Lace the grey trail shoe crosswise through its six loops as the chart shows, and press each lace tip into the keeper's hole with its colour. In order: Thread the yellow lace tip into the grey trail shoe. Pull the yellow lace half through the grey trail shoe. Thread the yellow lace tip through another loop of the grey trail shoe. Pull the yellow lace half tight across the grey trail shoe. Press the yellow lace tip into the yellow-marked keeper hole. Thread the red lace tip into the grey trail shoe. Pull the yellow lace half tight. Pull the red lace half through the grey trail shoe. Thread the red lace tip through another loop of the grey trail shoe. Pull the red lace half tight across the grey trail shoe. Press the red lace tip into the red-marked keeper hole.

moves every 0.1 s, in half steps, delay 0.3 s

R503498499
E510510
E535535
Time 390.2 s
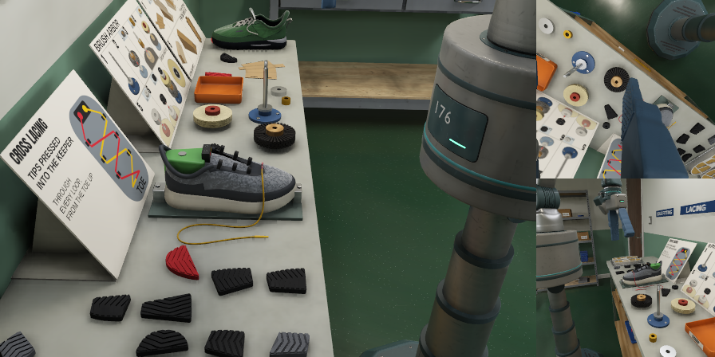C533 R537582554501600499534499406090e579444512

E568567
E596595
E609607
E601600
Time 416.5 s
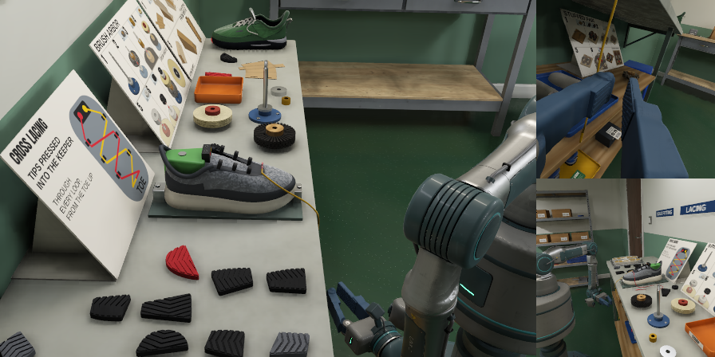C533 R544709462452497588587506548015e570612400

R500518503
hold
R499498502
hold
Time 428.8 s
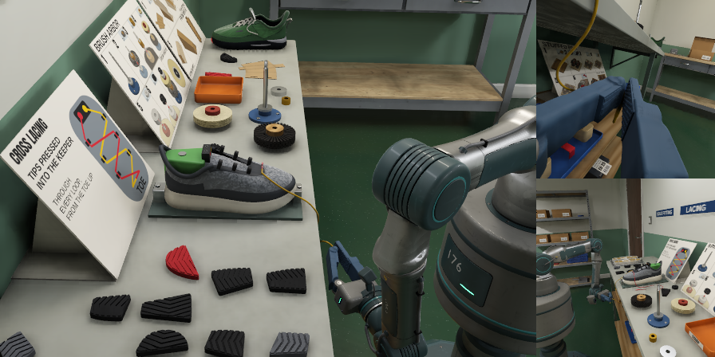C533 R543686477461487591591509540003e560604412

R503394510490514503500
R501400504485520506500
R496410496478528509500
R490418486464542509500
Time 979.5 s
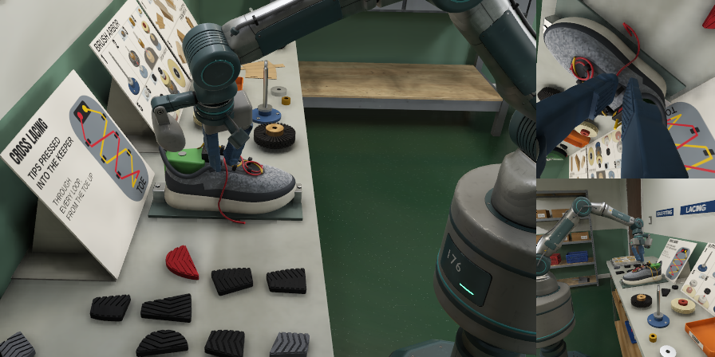C533 R483632464500594535406512468011e572541460

R529490533535514533500
R531494538537514536500
R532494538537512535500
R529502535535512532500
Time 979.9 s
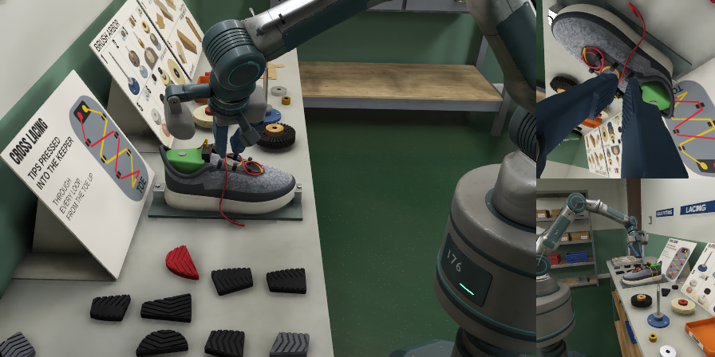C533 R486626467488586549403501475011e578536458

R523516532533512531500
R519528530529510529500
R518534529528510526500
R513526522521508519500
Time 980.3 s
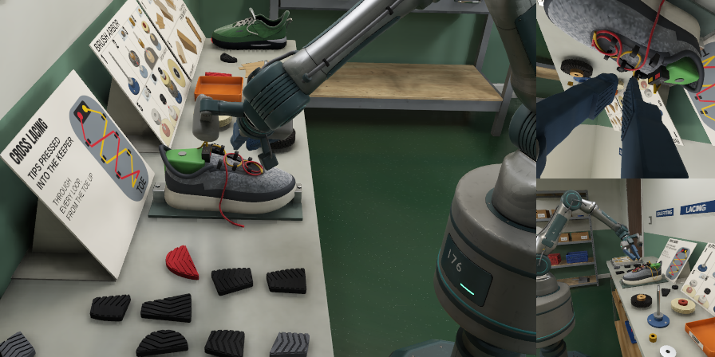C533 R492626476474565571403482482011e585532456

R506512509
hold
hold
hold
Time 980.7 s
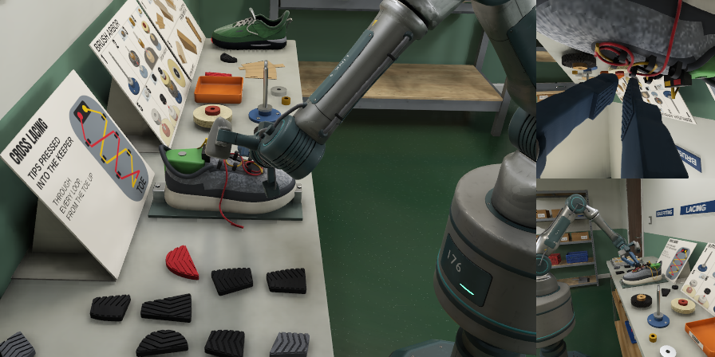C533 R495633481469547583406469483011e580536452

hold
R503498501
R503500503
hold
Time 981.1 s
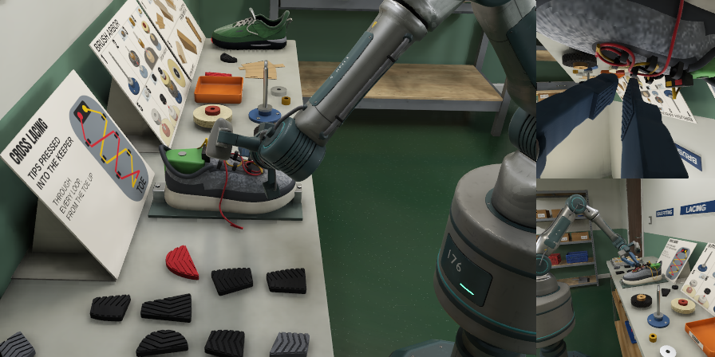C533 R495632481469547583406469483011e579537451

hold
hold
hold
hold
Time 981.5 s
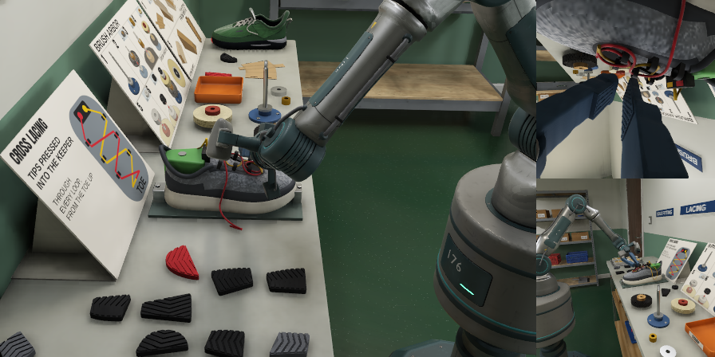C533 R495633481470547583406469483011e579537452

hold
hold
hold
hold
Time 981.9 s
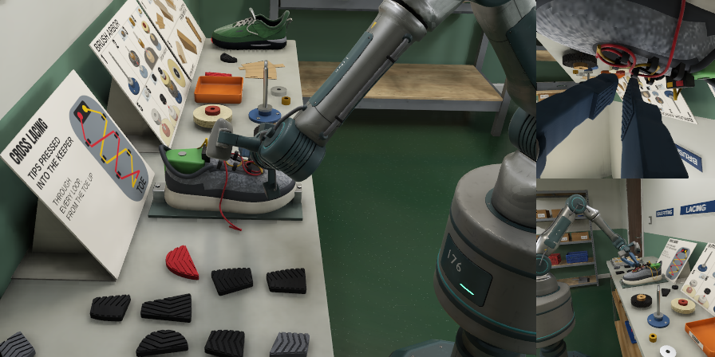C533 R495633481470547583406469483011e579537452

hold
hold
hold
hold
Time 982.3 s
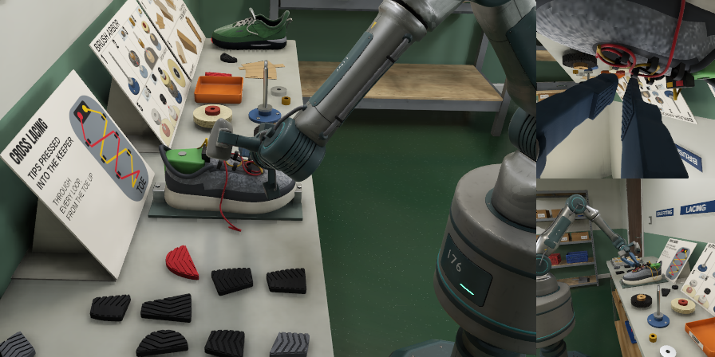C533 R495633481470547583406469483011e579537452

hold
hold
hold
hold
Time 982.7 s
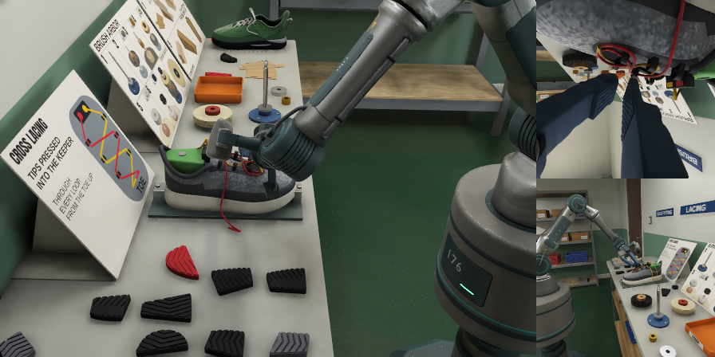C533 R495633481470547583406469483011e579537452

hold
hold
hold
hold
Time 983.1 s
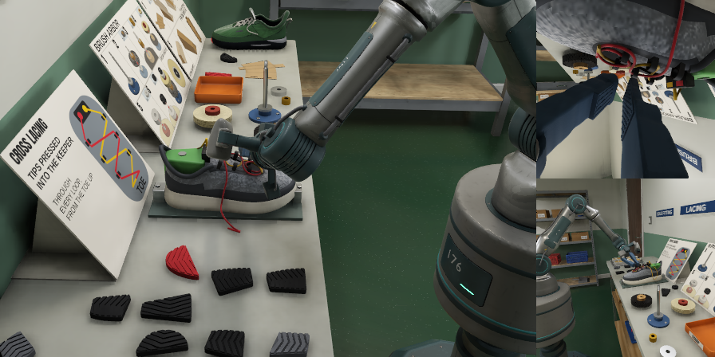C533 R495633481470547583406469483011e579537452

hold
hold
hold
R496504508505502503500
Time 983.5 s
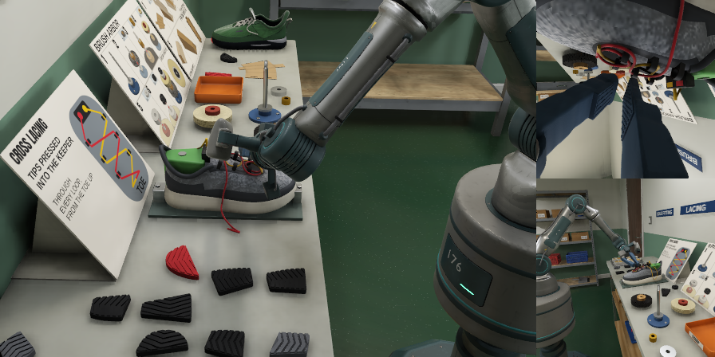C533 R495633481470547583406469483011e579537452

R492508513510504505500
R490512514512504504500
R494510511510504503500
R497508508
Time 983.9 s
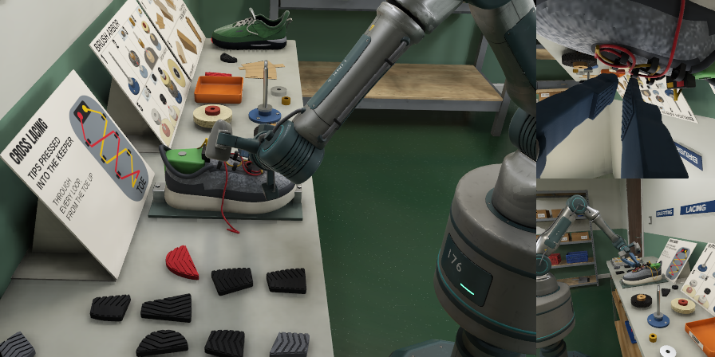C533 R494634482470545584407469483011e578538451

R498506505
hold
hold
R502498499
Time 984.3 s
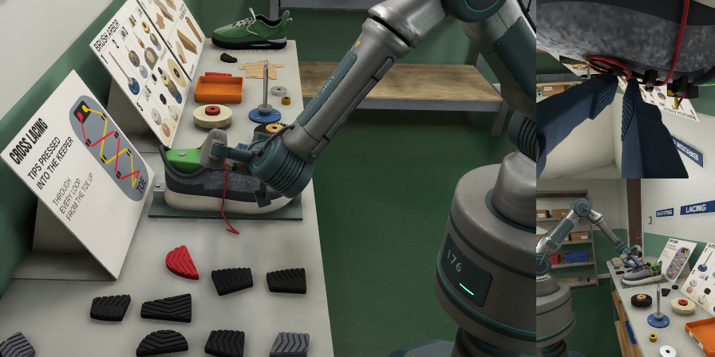C533 R492636484471540587407468484011e574542450

hold
hold
hold
hold
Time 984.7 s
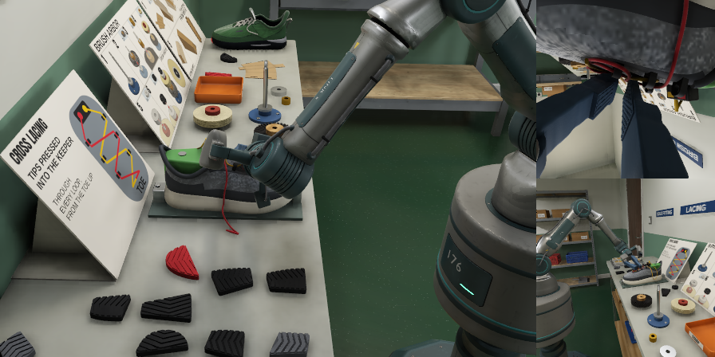C533 R492637484471540587407468484011e573542450

hold
hold
hold
hold
